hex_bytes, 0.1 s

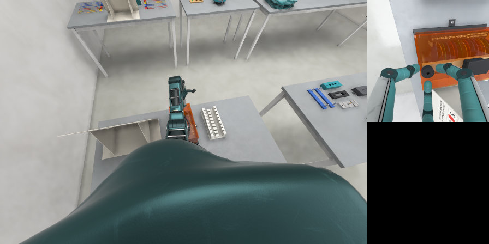R -29 720 506, -6 99 -16, -37 -17 -91, 40, tips 0 -28 152, 24 14 152, -24 14 152. Base. Camera 1674, 0 89 46, 100 0 0

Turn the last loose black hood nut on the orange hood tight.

7FE7FA8058018097D7BA4800800800800800800800800800800800800
